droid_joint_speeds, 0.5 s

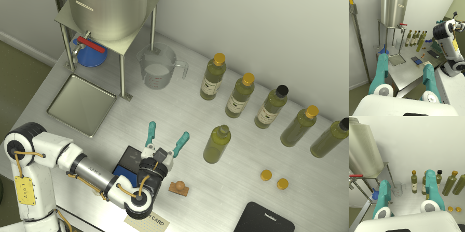R joints -2 59 -127 130 -51 -102 -97, 210 -535 1404, 78 -61 -9, -60 -79 16, 72. L joints 24 14 5 101 -105 -99 -117, 453 126 1344, 9 -99 -14, -100 -9 1, 72. Torso joints 769. Camera -188 -330 2748, 30 -16 -94, -29 -95 7

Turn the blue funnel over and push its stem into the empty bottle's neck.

[-0.01, 0.00, 0.01, 0.01, 0.00, 0.01, -0.02, 0.00, 0.00, 0.01, 0.00, 0.01, 0.00, 0.01, -0.02, 0.00, 0.004]
